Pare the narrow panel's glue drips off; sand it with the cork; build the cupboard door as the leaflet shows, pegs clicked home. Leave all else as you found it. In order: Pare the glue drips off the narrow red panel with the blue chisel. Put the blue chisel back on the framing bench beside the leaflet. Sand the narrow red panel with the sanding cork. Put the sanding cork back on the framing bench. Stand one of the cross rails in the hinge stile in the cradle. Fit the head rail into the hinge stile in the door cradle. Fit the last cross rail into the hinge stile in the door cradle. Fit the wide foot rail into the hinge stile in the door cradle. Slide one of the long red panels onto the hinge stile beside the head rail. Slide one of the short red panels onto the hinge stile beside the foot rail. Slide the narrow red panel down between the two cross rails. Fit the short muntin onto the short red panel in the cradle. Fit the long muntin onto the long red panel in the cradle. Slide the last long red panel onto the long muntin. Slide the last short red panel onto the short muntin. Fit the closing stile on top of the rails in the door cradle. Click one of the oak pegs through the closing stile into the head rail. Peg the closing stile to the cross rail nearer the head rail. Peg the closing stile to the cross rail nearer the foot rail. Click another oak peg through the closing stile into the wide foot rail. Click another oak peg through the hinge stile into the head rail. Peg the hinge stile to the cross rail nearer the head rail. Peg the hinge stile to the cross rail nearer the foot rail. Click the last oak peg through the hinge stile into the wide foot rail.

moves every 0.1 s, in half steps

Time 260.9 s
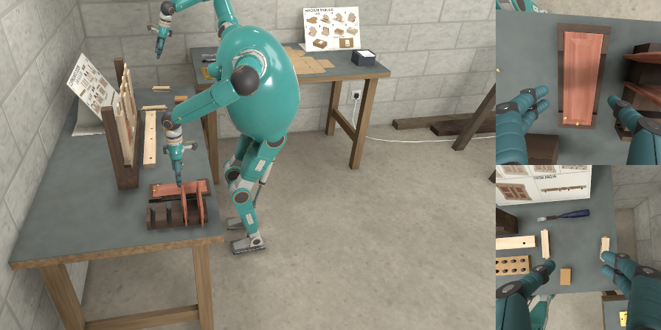C535 R386671754471596494483501598068t500457645i512542646m488542646e462602801 L437716544500600500520500402088t500553645i512448647m488448646e501618536

L503502494499502499500
L500500500
hold
L499502501t500495500i500504500m500505500
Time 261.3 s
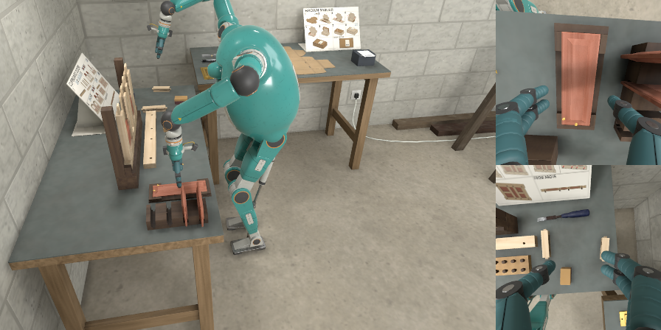C535 R386671754471596494483501598068t500457645i512542646m488542646e462602801 L437716543500600500520500402088t500553645i512448647m488448646e500618536

L501518501500502500500t500494500i500503500m500503500
L501534501t500488500i500508501m500508501
L501544501t500500501i500502500m500502500e475506500
L501546501t500494500i500507500m500508500
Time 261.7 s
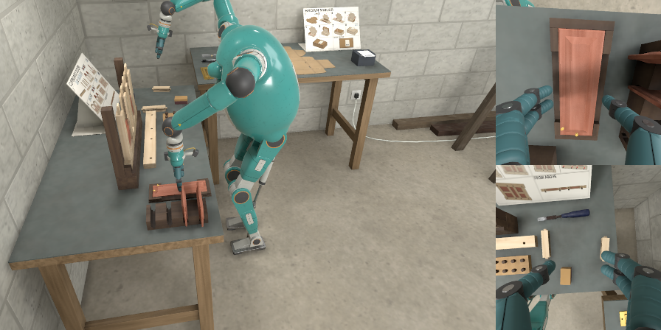C535 R386671754471596494483501598068t500457645i512542646m488542646e462602801 L437724543500600500519500402075t500546646i512454647m488454647e497619536

L500542500t500504500i500499500m500499500
L503536500i500499500
L499518499
L500506500
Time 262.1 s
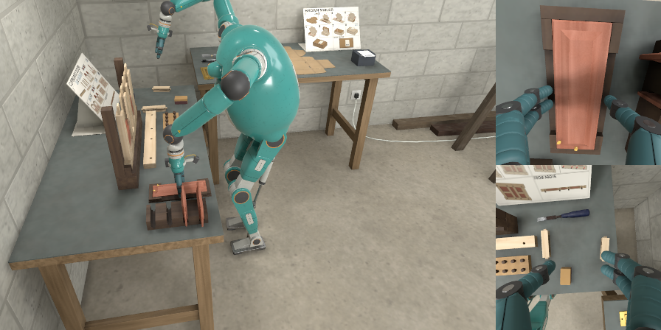C535 R386671754471596494483501599068t500457645i512542646m488542646e462602801 L437730543501600500519500402077t500548646i512454647m488454647e493622536

hold
hold
L500504500t500499500
L500508500t500495500i500503500m500503500
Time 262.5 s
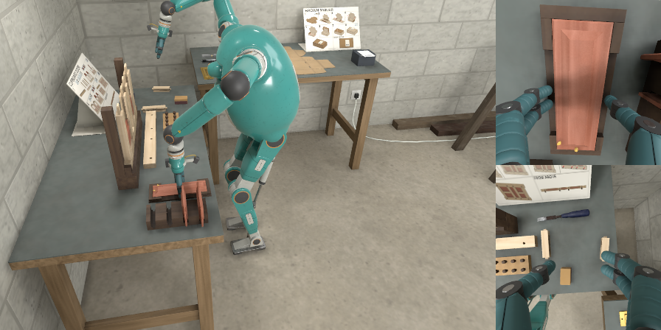C535 R386671754471596494483501598068t500457645i512542646m488542646e462602801 L437730544500600500519500402077t500548646i512454647m488454647e493622536

L500506500t500498500i500502500m500502500
Lt500495500i500504500m500504500
Lt500491499i500508500m500508500
Lt500489499i500509500m500509500
Lt500489499i500509500m500509500
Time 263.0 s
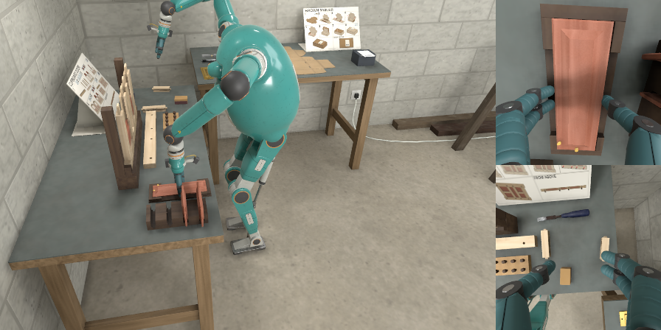C535 R386671754471596494483501599068t500457645i512542646m488542646e462602801 L437730544500600500519500402067t500542645i512458647m488458646e493622536

Lt500480497i500515499m500515499
Lt500471493i500522496m500522496
hold
Lt500468491i500525495m500525495
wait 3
L500502500
L500500500
L500496500
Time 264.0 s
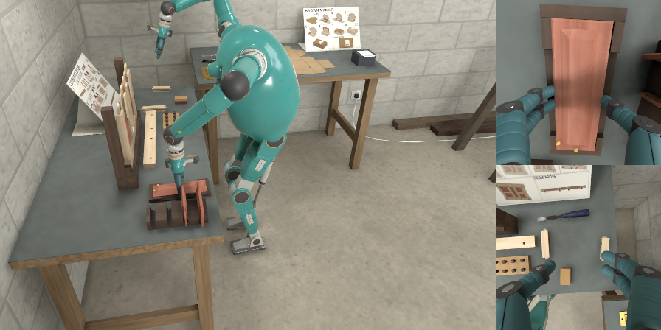C535 R386671754471596494483501599068t500457645i512542646m488542646e462602801 L437730543500600500519500402064t500540645i512460646m488460646e493622536

L500488500
L500476500
L500460500
L499446501
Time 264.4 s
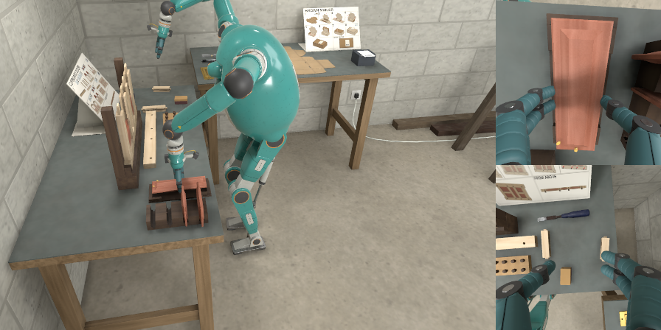C535 R386671754471596494483501598068t500457645i512542646m488542646e462602801 L437724543500600500519500402064t500540645i512460646m488460646e496620536

L495434511499510501500
L488424521496522501500
L479426536493536502500
L474432547492546500500
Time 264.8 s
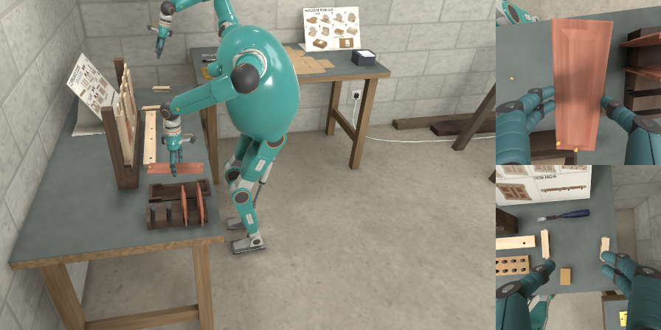C535 R386671754471596494483501599068t500457645i512542646m488542646e462602801 L434708550498600496498496400064t500540645i512460646m488460646e501616536

L471436550489550500500
L468436553487552502500
L467436551486550503500
L467436551486550503500
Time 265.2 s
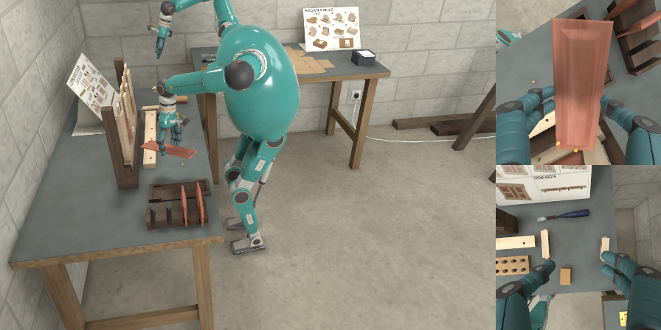C535 R386671754471596494483501599068t500457645i512542646m488542646e462602801 L427693561493599487461485409064t500540645i512459646m488460646e496614537

L465438550483550503500e466478509
L465436550482548505500
L464434552480548503500
L464436552479548505500
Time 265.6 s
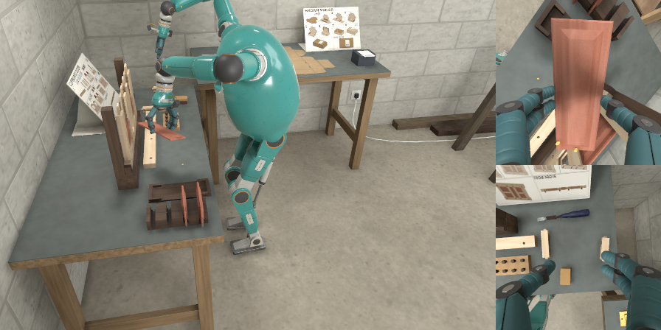C535 R386671754471596494483501599068t500457645i512542646m488542646e462602801 L419679572484596476431472433064t500540645i512459646m488460646e488610539

L461438552477548506500
L461438552476546505500
L463438553475544506500
L461436554473544508500
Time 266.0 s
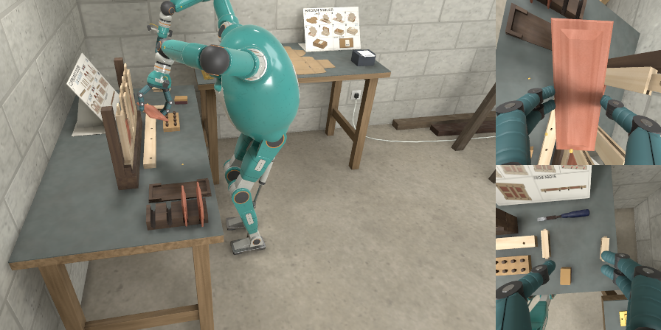C535 R386671754471596494483501599068t500457645i512542646m488542646e462602801 L412666582471590468416460463064t500540645i512459646m488460646e477605544

L461438554472544506500e452466535
L463438556470542508500e453464540
L464440557469542509500e458464540
L464442557468540510500
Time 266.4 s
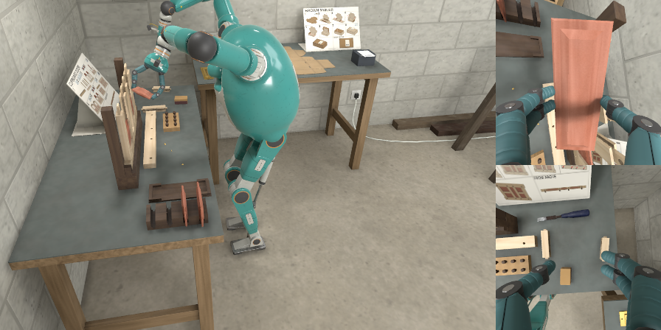C535 R386671754471596494483501599068t500457645i512542646m488542646e462602801 L402650596452578460413450508064t500540645i512459646m488460646e466597553

L466444559468538510500
L466444561468538510500
L469446564463538512500
L471448564462536513500
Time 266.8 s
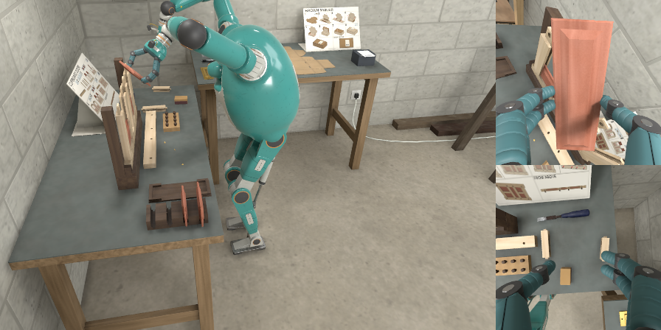C535 R386671754471596494483501599068t500457645i512542646m488542646e462602801 L394638610434561457425451545064t500540645i512459646m488460646e458591564

L473450566462534513500
L474452567463534515500e477470556
L478458568463532515500e480470558
L481462571459530516500
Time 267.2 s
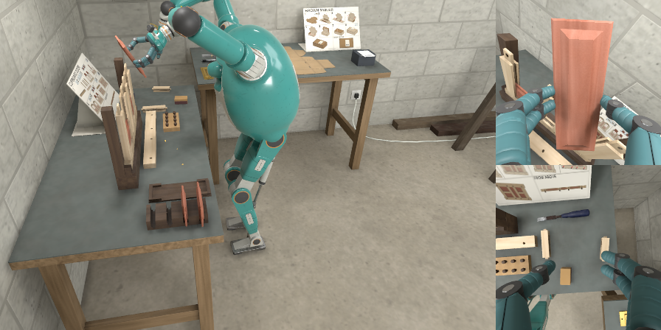C535 R386671754471596494483501599068t500457645i512542646m488542646e462602802 L389627625418541460445462574064t500540645i512459646m488460646e452584576

L484466571458530518500
L486470570461528518500
L488474569461526520500
L493480568461524520500
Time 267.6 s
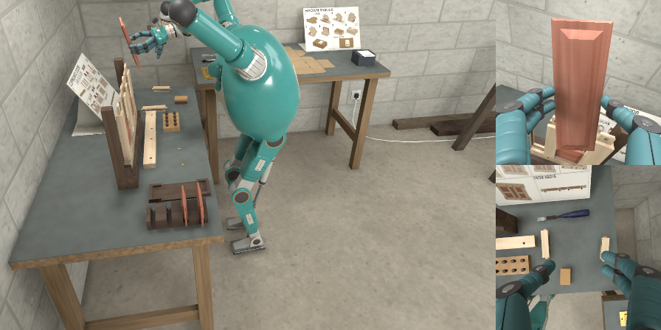C535 R386671754471596494483501599068t500457645i512542646m488542646e462602802 L386620641406516469466482593064t500540645i512459646m488460646e448580590

L495486562466520518500
L498492551472516515500
L499496535478512512500
L500496523486508509500
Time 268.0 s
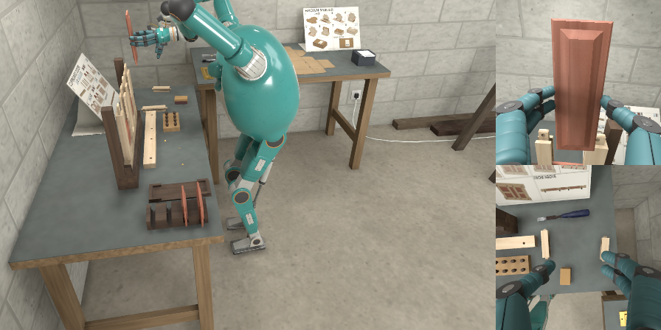C535 R386671754471596494483501599068t500457645i512542646m488542646e462602802 L385618652402501478478499598064t500540645i512459646m488460646e445578601

L500498511494504503500
hold
hold
hold
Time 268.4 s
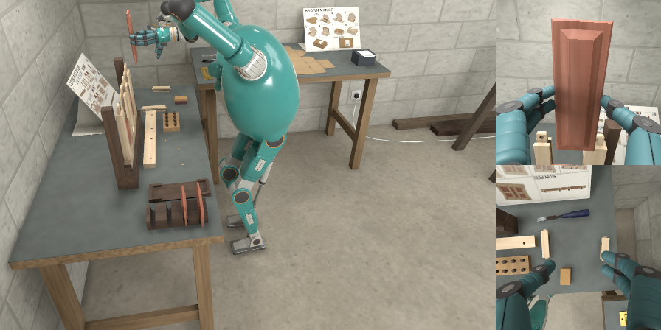C535 R386671754471596494483501598068t500457645i512542646m488542646e462602802 L385618653402500479479500598064t500540645i512459646m488460646e445578602

hold
hold
hold
B500502500
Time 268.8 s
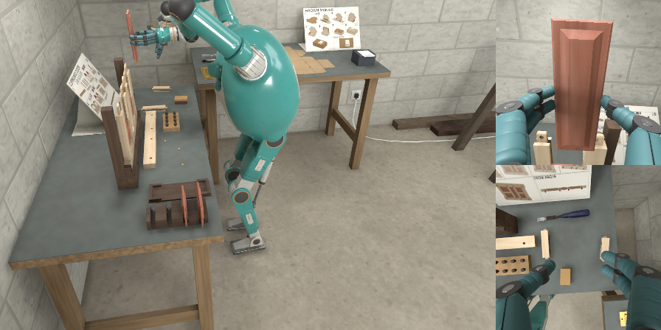C535 R386671754471596494483501599068t500457645i512542646m488542646e462602802 L385618653402500479479500598064t500540645i512459646m488460646e445578602

B500506500
B501513500
B501519499
B502525499
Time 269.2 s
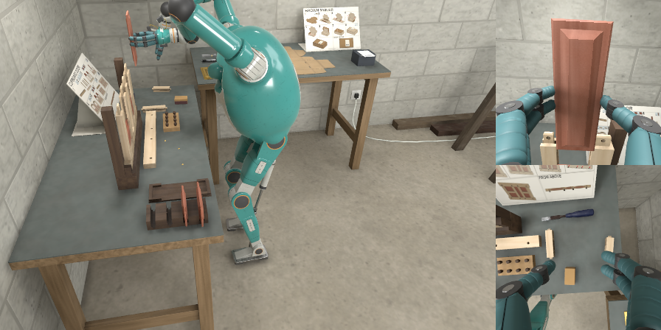C535 R387671748471596494483501599068t500457645i512542646m488542646e463602797 L386618647402500479479500598064t500540645i512459646m488460646e446578597

B502529499
B503532499
B503533499
B503533499
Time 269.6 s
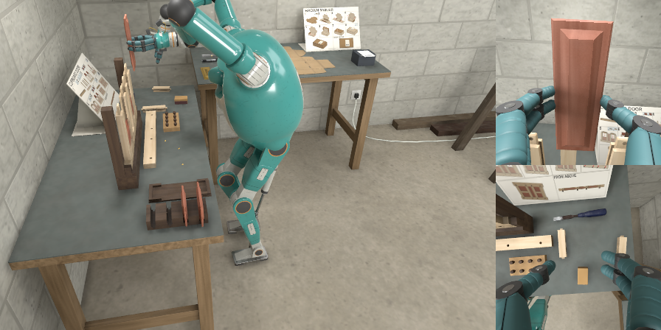C535 R389671733471596494483501599068t500457645i512542646m488542646e465602783 L387618632402500479479500598064t500540645i512459646m488460646e447578583

B502532499
B502530499
B502527499
B502522499
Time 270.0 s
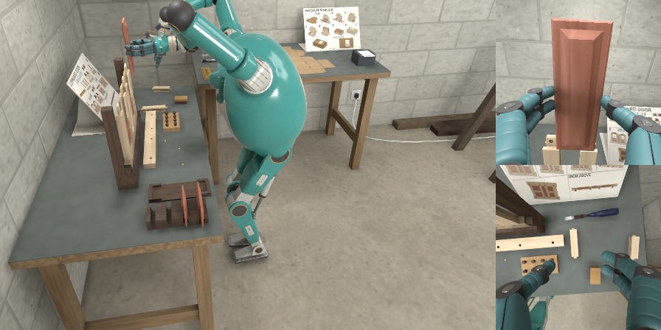C535 R391671722471596494484501599068t500457645i512542646m488542646e467602770 L389618621402500480480500598064t500540645i512459646m488460646e449578570

B501516499
B501509499
hold
hold
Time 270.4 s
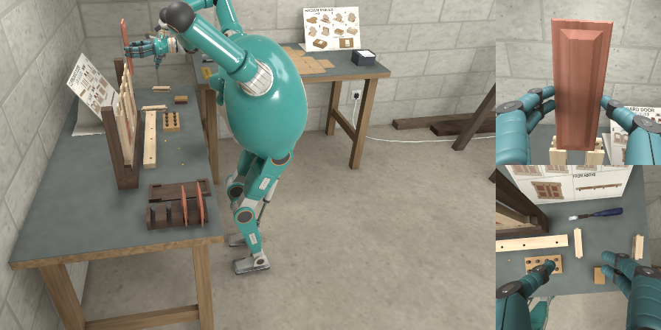C535 R391671718471596494484501599068t500457645i512542646m488542646e468602765 L389618617402500480480500598064t500540645i512459646m488460646e449578566

hold
L500500500
hold
hold
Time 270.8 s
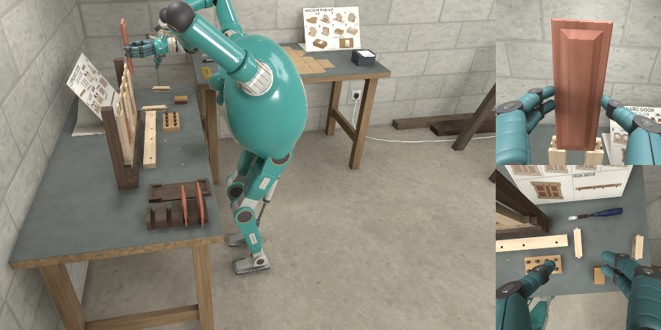C535 R391671718471596494484501599068t500457645i512542646m488542646e468602765 L389618617402500480480500598064t500540645i512459646m488460646e449578566

hold
hold
hold
L500502500
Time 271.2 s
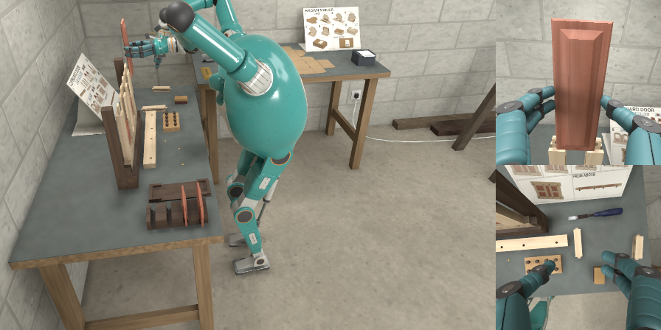C535 R391671718471596494484501599068t500457645i512542646m488542646e468602765 L389618617402500480480500598064t500540645i512459646m488460646e449578566

L500512497
L496522496
L477522492
L460514489
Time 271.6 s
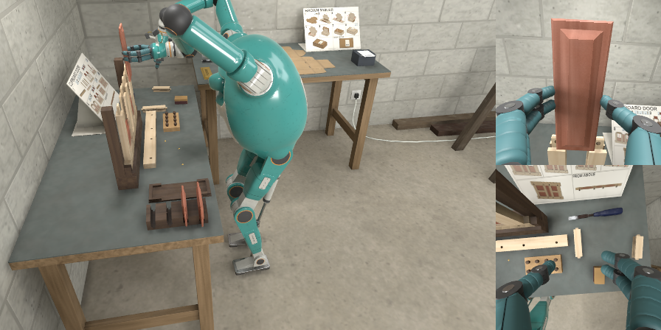C535 R391671718471596494484501599068t500457645i512542646m488542646e468602765 L386622616402500480480500598064t500540645i512459646m488460646e447580566

L462506491
L470504493
L486500497
hold
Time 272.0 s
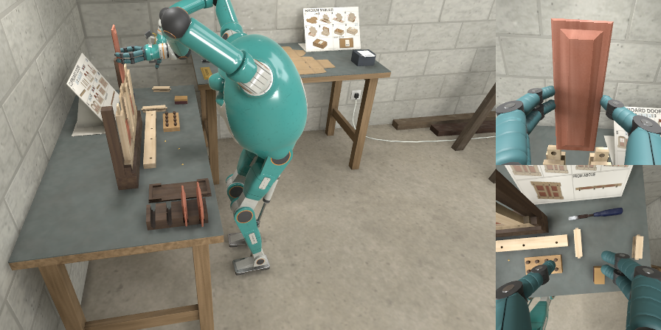C535 R391671718471596494484501599068t500457645i512542646m488542646e468602765 L381623615402500480480500598064t500540645i512459646m488460646e446582564

hold
hold
L492502506500498503500
L485504510499498504500
L489510506
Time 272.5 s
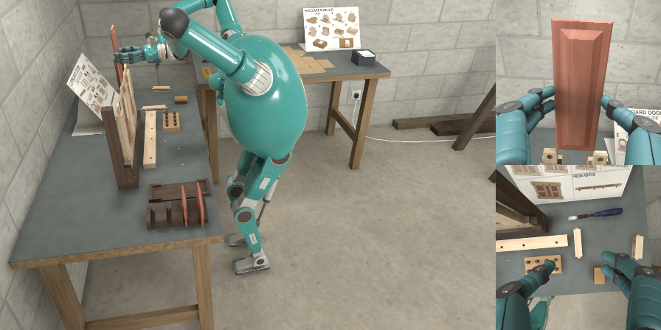C535 R391671718471596494484501599068t500457645i512542646m488542646e468602765 L379623616402498479479500598064t500540645i512459646m488460646e444583566

L496516501
L500524500
L503528500
L501532501
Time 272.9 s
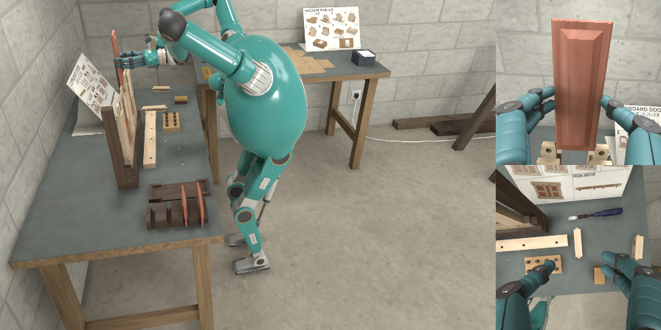C535 R391671718471596494484501599068t500457645i512542646m488542646e468602765 L379629616402498479479500598064t500540645i512459646m488460646e442586568

L500534500
L499530499
L500524500
L500526500
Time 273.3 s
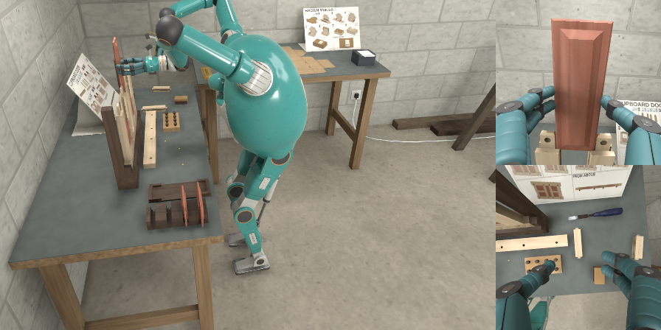C535 R391671718471596494484501599068t500457645i512542646m488542646e468602765 L378636616402498479479500598064t500540645i512459646m488460646e439590570

L500526500
L500516500
hold
hold
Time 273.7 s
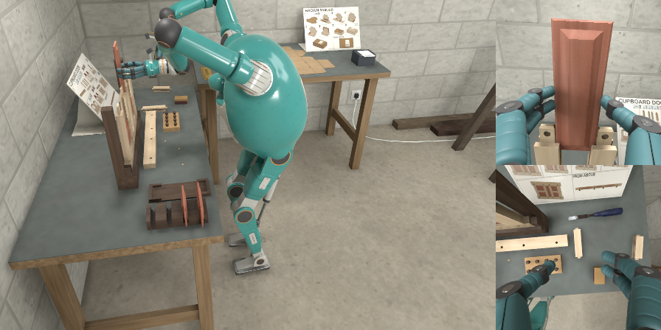C535 R391671718471596494484501599068t500457645i512542646m488542646e468602765 L378639616402498479479500598064t500540645i512459646m488460646e438592571

R501484499
R507468498
R531474491
R559492479
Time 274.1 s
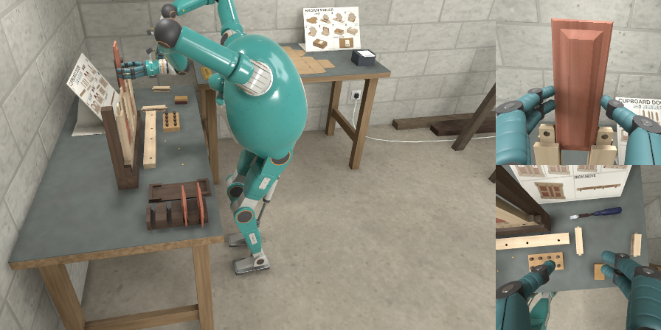C535 R394666717471596494484501599068t500457645i512542646m488542646e471598764 L378639616402498479479500598064t500540645i512459646m488460646e438592571

R570508473
R572518475
R555518481
R537512488
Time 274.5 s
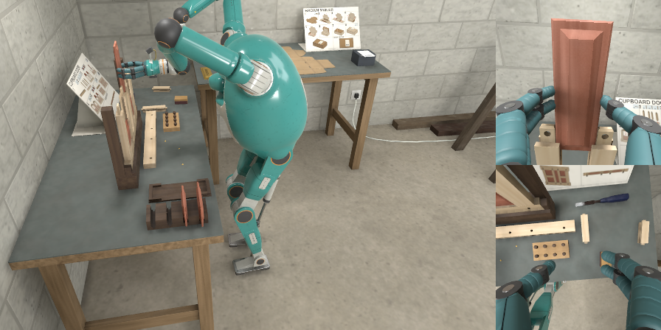C535 R409669712471596495484500599068t500457645i512542646m488542646e481590760 L378638616402498479479500598064t500540645i512459646m488460646e438592571

R518506493
R506502497
hold
hold
hold
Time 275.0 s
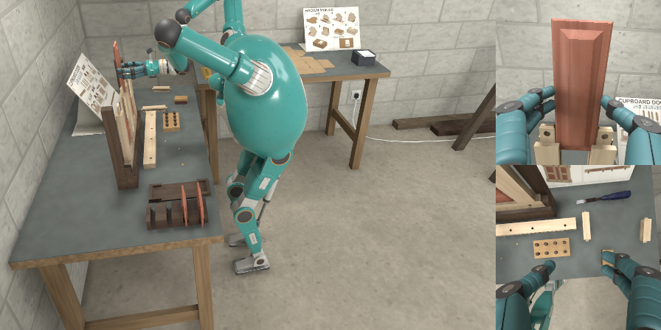C535 R411670711471596495484501599068t500457645i512542646m488542646e482589759 L378639616402498479479500598064t500540645i512459646m488460646e438592571

R501502499497500500500
R503502494496500499500
R505504486493500496500
R508506477489498495500
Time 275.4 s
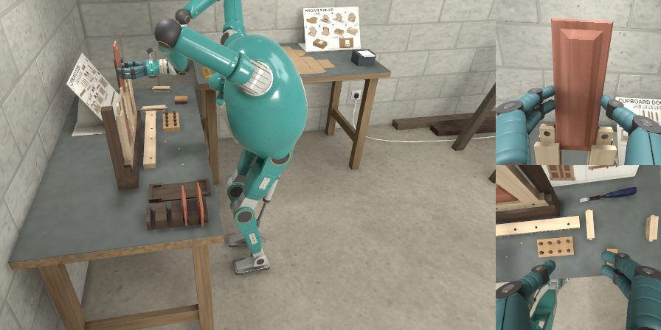C535 R412671709473596490484505598068t500457645i512542646m488542646e482589760 L378638616402498479479500598064t500540645i512459646m488460646e438592571

R511508472483498492500e496504504
R515508464479498490500e494504503
R516508457476500490500e494508506
R519506452472500489500e493512507
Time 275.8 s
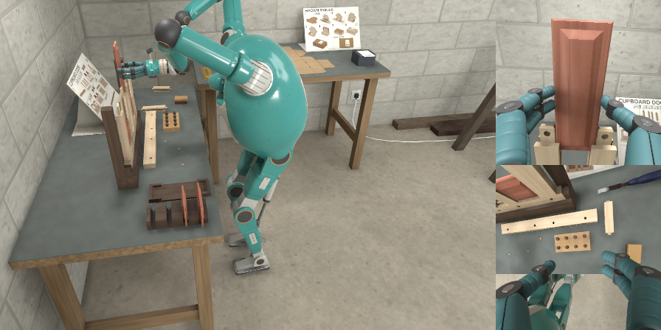C535 R415672700480595474484523596068t500457645i512542646m488542646e481591761 L378639616402498479479500598064t500540645i512459646m488460646e438592571

R519502446467500488500e490512507
R516498440464502488500e489514509
R515494439463504486500e486516509
R510488438460506487500e486518509
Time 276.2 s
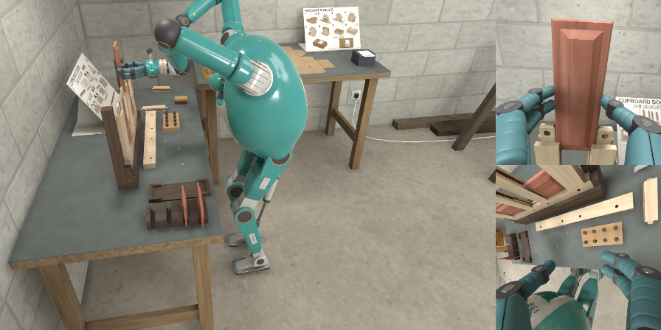C535 R419671686489585449489550586068t500457645i512542646m488542646e478594762 L378639616402498479479500598064t500540645i512459646m488460646e438592571

R506482439457510487500e486518512
R502478441456512485500e485520510
R493474444456516485500e483520509
R485474449457520487500e482522510
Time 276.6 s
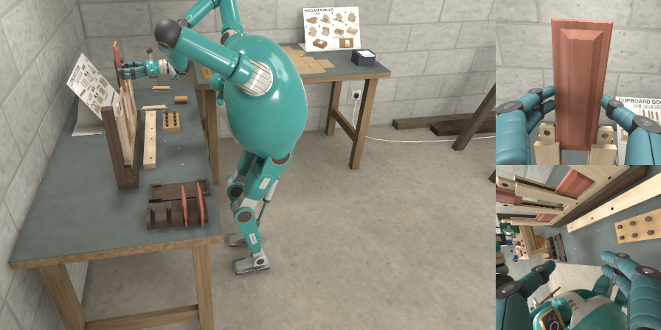C535 R419665672490565425505576565068t500457645i512542646m488542646e475598764 L378639616402498479479500598064t500540645i512459646m488460646e438592571

R478470457459524485500e483522512
R474474464462528482500e482524510
R466482472464532482500e482522507
R446478484467540482500
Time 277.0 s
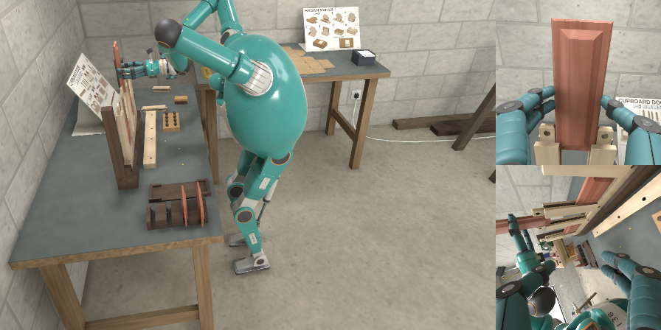C535 R412659665479544413528588538068t500457645i512542646m488542646e471603766 L378639616402498479479500598064t500540645i512459646m488460646e438592571

R410460507471558483500
R386444532474572483500
R388448553476576479500
R401458568477576475500e507494498
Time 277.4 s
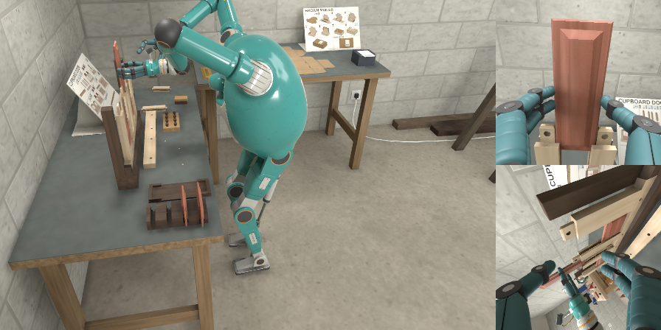C535 R387649673441535427552585499068t500457645i512542646m488542646e470604767 L378638616402498479479500598064t500540645i512459646m488460646e438592571

R416468578480576472500e507496498
R436484583481574468500e507500501
R459496583482568466500e506500503
R479504582484564462500e507500501
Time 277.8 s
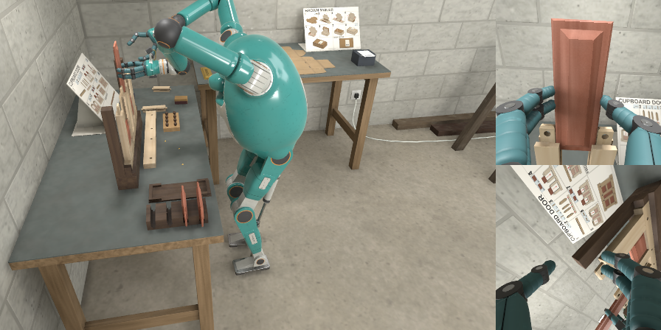C535 R374646692420545460560567457068t500457645i512542646m488542646e472604767 L378638616402498479479500598064t500540645i512459646m488460646e438592571

R498514576485560461500e506500503
R515524568487554459500e504502501
R525520560485552458500e501502501
R536522552484550456500e497504500
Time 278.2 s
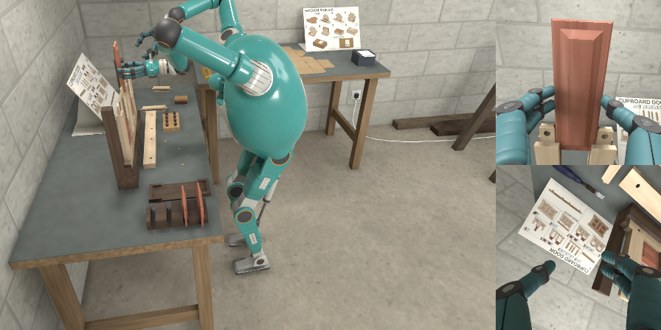C535 R378652707428568485554541427068t500457645i512542646m488542646e473604767 L378639616402498479479500598064t500540645i512459646m488460646e438592571

R545516540485546458500e496504501
R549518533487542456500e493506502
R551520527488538458500e490508502
R554518519489534459500
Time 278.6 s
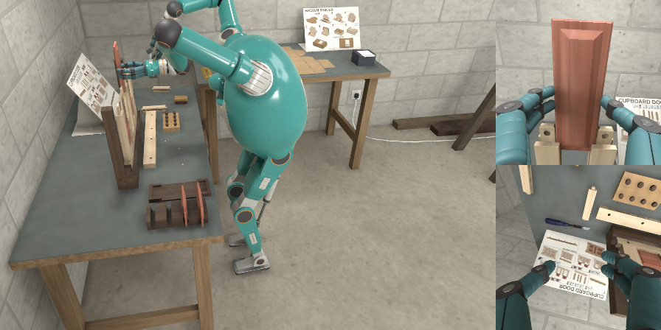C535 R389656714451587496538518409068t500457645i512542646m488542646e473605768 L378639616402498479479500598064t500540645i512459646m488460646e438592571

R554510513492528462500
R552506509494522463500
R547502506495518468500
R541500504495516473500
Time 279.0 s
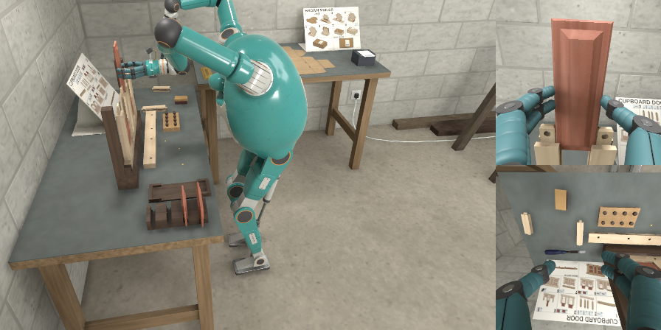C535 R401657716474597498525505403068t500457645i512542646m488542646e471605768 L378639616402498479479500598064t500540645i512459646m488460646e438592571

R537498502497512477500
R533496501497508480500
R524496501498506484500e492510503
R514498500498504490500
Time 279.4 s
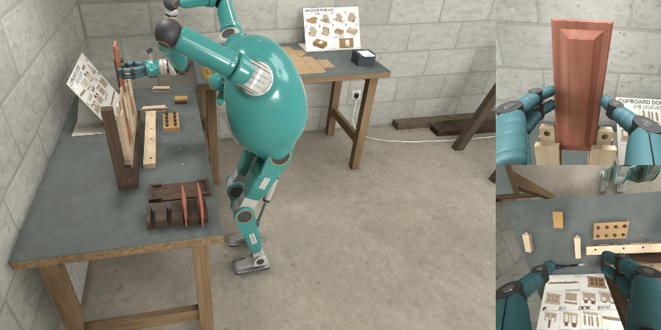C535 R407657716487599498520500402068t500457645i512542646m488542646e471606768 L378638616402498479479500598064t500540645i512459646m488460646e438592571

R506498500
R503500500
R501500499501500499500
R500500500
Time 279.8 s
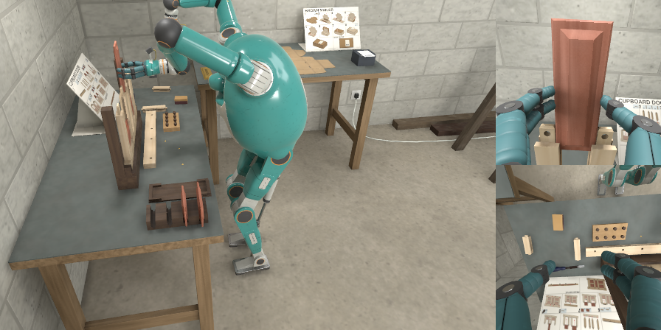C535 R408657716489599498519500402068t500457645i512542646m488542646e470607768 L378638616402498479479500598064t500540645i512459646m488460646e438592571

hold
hold
R496496490497506500500t500502500i500498500m500498500 L500512500
R488490480493514499500t500510500i500490500m500490500 L500524500
